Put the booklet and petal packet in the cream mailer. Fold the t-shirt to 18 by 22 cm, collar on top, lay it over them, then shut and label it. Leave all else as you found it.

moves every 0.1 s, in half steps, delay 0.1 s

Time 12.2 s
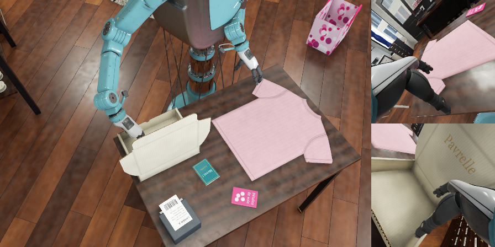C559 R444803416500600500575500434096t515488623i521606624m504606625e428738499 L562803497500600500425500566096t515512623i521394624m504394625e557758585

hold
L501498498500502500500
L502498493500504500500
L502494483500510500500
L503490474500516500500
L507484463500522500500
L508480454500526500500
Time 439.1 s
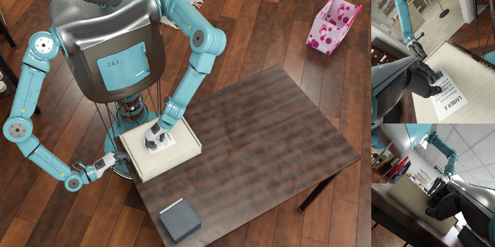C559 R430821402565568535560427533008t515535624i521559626m504558626e347758404 L463813419509599505588490546018t515469625i522435625m504437626e514707455

R502502499m500502500 L484510496i500493502m500494502
L486510495
L486510495m501496502
hold
L494508500
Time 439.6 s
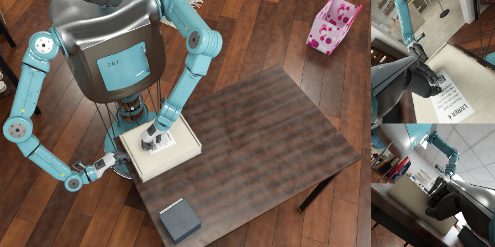C559 R430822402565568535560427533008t515535624i521559626m504558625e347758404 L460813417509599505588490546017t515469625i521437626m504436626e511707454

Li500492501
L496510501m500496501
hold
Li500494501m500497501
Lm499497501
Li501494501
Rm500501501 Li501495501
hold
L500508500m500498501
L502508499
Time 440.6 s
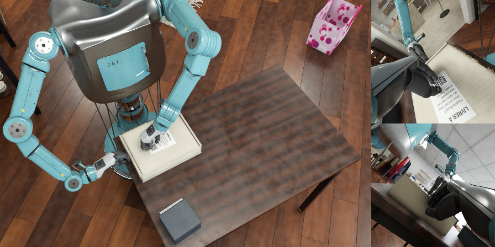C559 R430821402565568535560427533008t515535624i521559626m504558625e347758404 L459813417509599505588490546018t515469625i521436626m504437626e510707453

L501508498i500496501
L503508495
L504508493
L508506490i500496501m500498501
Rm500501500 L508506490
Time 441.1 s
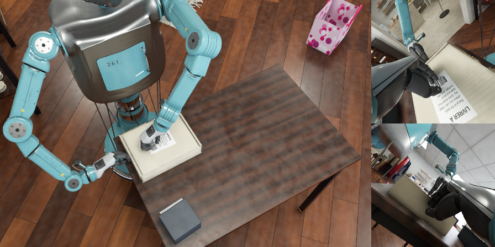C559 R430821402565568534560427533008t515535624i521559626m504558626e347758404 L459813416509599505588490546017t515469625i521437626m504437625e510708453

L509508487i500497501
L509508487
L511508489i500498501m500499501
L516508489
L521508492i499499500
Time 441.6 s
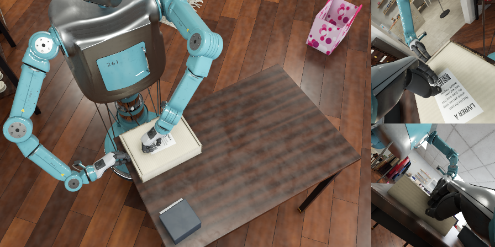C559 R430821402565568535560427533008t515535624i521559626m504558625e347758404 L461813414508600505588490546018t515469625i522436626m504437626e512709454

L522508498
L524508504
L523506508i500501500m499500500
L524506512i500502500
L524506512
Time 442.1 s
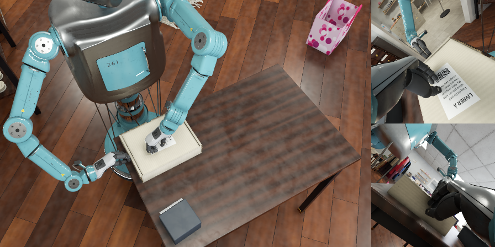C559 R431821402565568535560427533008t515535624i521559626m504558625e347758404 L466813414508600505588490546018t515469625i521435626m504437626e515710456

L526506512i500502500
L526506514i500502499m501501499
L526506514
L526506514i500502499
L526504514i500501500
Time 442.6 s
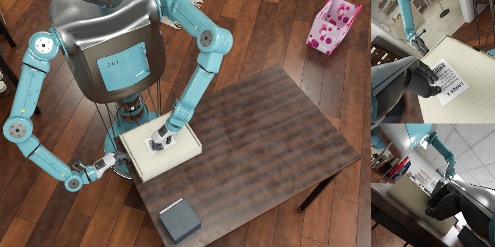C559 R431822402565568535560427533008t515535624i521559626m504559625e347758404 L472813417509599505588490546016t515469625i521438625m504438625e520710459

L525504514
L525504514
L525506514
L525506514
L525506514i500499501
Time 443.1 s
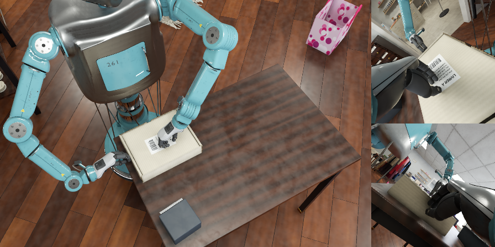C559 R431822402565568535560427533008t515535624i521559626m504559625e347758404 L477813420509599505588490546016t515469625i521439625m504438625e525709462

L525506514
L522506513i501499501
L521508515
L515508519
Rm500500501 L509508525i500502499
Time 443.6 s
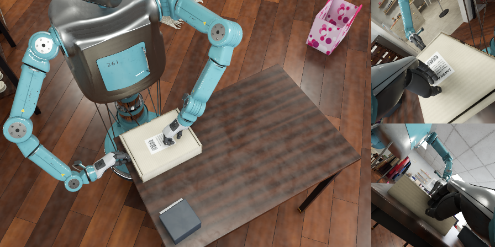C559 R431822402565568535560427533008t515535624i521559626m504559625e347758404 L482813423509600505588490546017t515469625i522436626m504438625e529709466

L499506527
L493506527
L490506524
Rm499499500 L488506524
L488506524i500498501
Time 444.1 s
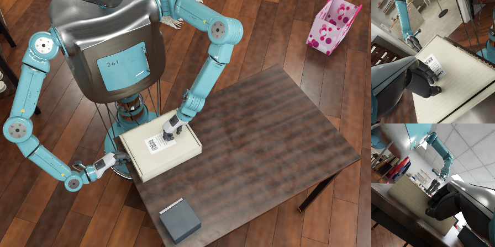C559 R431821402565568535560427533008t515535624i521559626m504559626e347758404 L481814428509599505588490546015t515469625i521440624m504438625e529707466

Rm500499499 L487506522i500497501
L487506520i500496502m500499501
L483506513i500495501
L481508505i500494501
Rm500501500 L479508499
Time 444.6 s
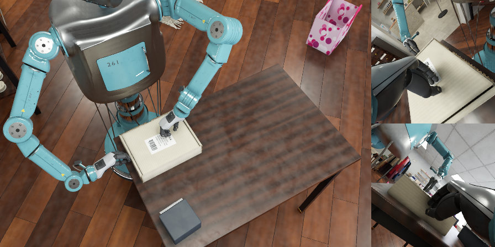C559 R431822402565568535560427533008t515535624i521559626m504557625e347758404 L477814432509599505588490546014t515469625i521441624m504439624e528706466

L480508495i501492502m499497502
L479508493m499495503
L479508491i501491503
Rm500502501 L479508491i501490503m500493503
L479508491i500489503
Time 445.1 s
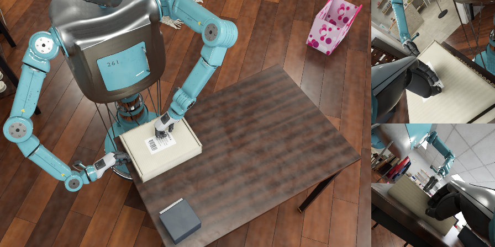C559 R431822402564568535560427533008t515535624i521559626m504557625e347758404 L472814431509599505588490546013t515469625i521441624m504441624e524705462

L481508491m500492503
L480508489i500489503m500492503
L478508489i501488503m500492503
Rm500502501 L478510489m500492503
L478510489
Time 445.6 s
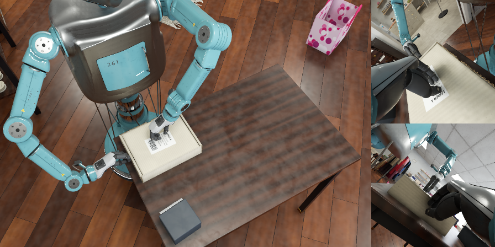C559 R431822402564568535560427533008t515535624i521559626m504558625e347758404 L467814428509599505588490546015t515469625i521439625m504438625e519705459

L476508490i501488503
Rm501503501 L478508489m500493503
L480510489
L481510491
L481510493m499494502
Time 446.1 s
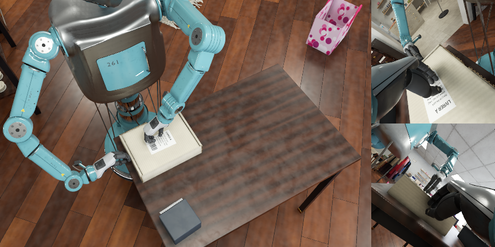C559 R431821402565568535560427533008t515535624i521559626m505559625e347758404 L462813425509599505588490546017t515469625i521438626m504437626e513704455

L483508492
L485508492i500490501m499495501
Rm499501500 L488508493
L488508495m500497501
L489508497
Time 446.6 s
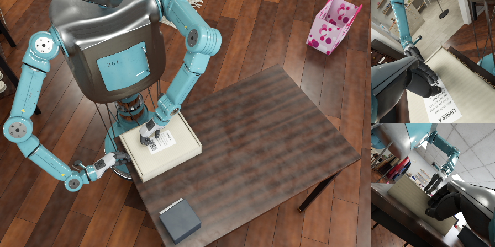C559 R431821402565568535560427533008t515535624i521559626m504559625e347758404 L458813423509599505588490546019t515469625i521435626m504435626e510705454

L491508496i500493501m500498502
L495508497i500494501
Li500495501m500498501
L498508499m500498501
Rm500501501 Li500496501
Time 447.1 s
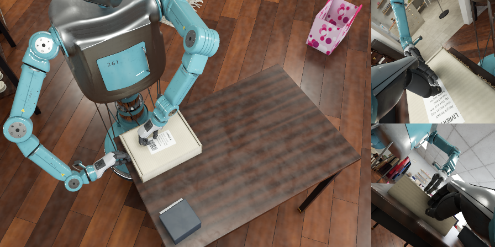C559 R431821402565568535560427533008t515535624i521559626m504559625e347758404 L457813423509599505588490546018t515469625i521435626m504437626e508705453

Li500496501
Rm500500501 L500506500
Li501496501m501497501
Li501497501
R499502498 L500502500
R495500497 L501498502
R490498494m500500499 L502488501i500498501
R488496493 L506480500500500500500t501502500i500498500m499498500
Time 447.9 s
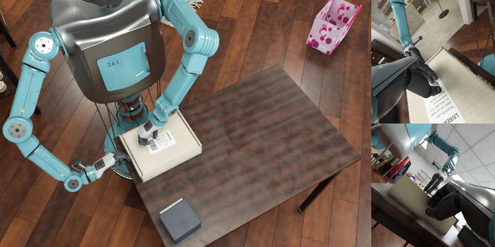C559 R430821402564568535560427533008t515535624i521559626m504559626e347758404 L457813423509599505588490546020t515469625i522434626m505435626e508704453

R483494490 L511472501497498505500i499501499m499500499
R483492490t500497500i500503500m500503500 L516470506496496507500t500503500m499500499
R483488490499500502500 L527468509492494510500t500505499i500498499m500497499
R483482490497500505500t500496500i500504500m500504500 L537466513491494513500t500503500i500499500m500498500
R485476492498502507500t500496500i500504500m500504500 L543466515492494515500t500507500i500494500m500493500
